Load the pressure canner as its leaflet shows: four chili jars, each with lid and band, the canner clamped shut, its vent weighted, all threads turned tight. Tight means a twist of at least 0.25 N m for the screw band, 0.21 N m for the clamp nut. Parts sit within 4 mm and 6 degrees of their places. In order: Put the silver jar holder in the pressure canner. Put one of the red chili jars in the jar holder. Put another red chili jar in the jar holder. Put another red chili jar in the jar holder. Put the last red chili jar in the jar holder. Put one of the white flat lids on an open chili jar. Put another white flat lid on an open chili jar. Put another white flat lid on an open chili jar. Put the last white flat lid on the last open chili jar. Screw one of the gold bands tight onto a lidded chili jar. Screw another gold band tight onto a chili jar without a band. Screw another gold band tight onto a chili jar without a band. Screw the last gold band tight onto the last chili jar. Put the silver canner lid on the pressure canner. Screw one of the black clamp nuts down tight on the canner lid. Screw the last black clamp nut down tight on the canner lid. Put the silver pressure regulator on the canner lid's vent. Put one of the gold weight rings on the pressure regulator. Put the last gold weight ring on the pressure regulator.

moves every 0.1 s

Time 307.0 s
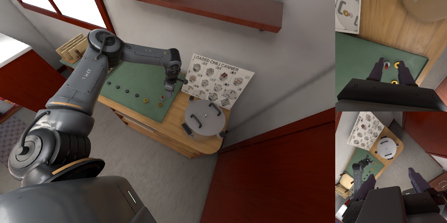C563 R556515282504598519542516410094e551495201 L504668372500600500471500404040e445565343 E547563

L464526518500472500500
L472520514500479500500
L483513509500487500500
L491506505501493500500
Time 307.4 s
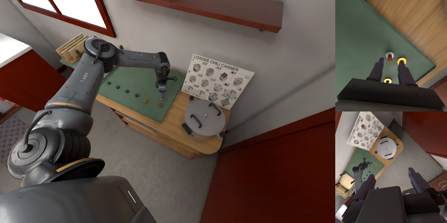C563 R556515282504598519542516410094e551495201 L491677378500600499504499400040e437571343 E547563

L496503502501497500500
L498501501500499500500
hold
hold
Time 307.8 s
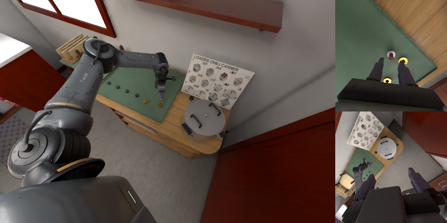C563 R556515282504598519542516410094e551495201 L490678379500600500507500400040e437571343 E547563

L500512500
L501523500
L500525499
L501521500
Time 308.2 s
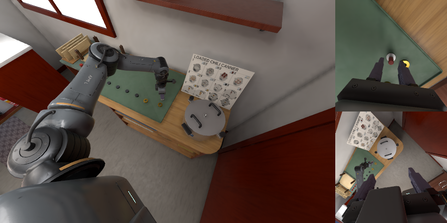C563 R556515282505598519542516410094e551495201 L490684379500600500507500400040e439575343 E547563

L500515500
L500509500
hold
L500501500
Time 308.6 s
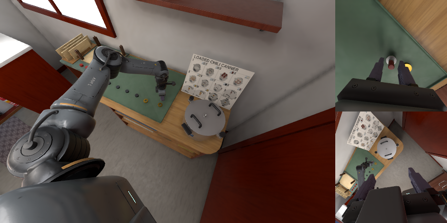C563 R556515282504598519542516410094e551495201 L490690379500600500507500400040e441578343 E547563

hold
hold
L500500500500500500460
hold
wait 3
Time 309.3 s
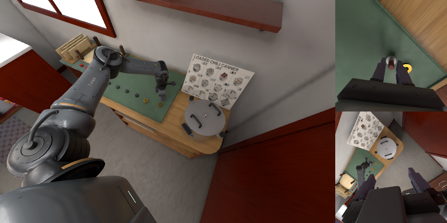C563 R556515282504598519542516410094e551495201 L490690379500600500507500400030e441578343 E547563

hold
hold
hold
L502495499
